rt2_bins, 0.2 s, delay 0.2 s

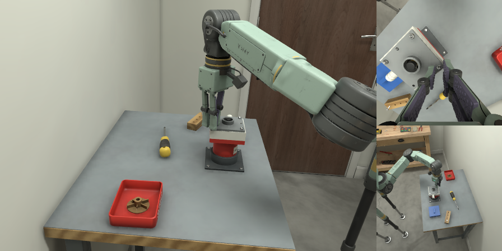R 673 -100 139, 0 0 -100, 76 65 0, 15. Base. Camera 820 630 473, -10 -90 -43, -100 9 4

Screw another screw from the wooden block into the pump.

0 129 130 128 128 128 218 223 128 128 128
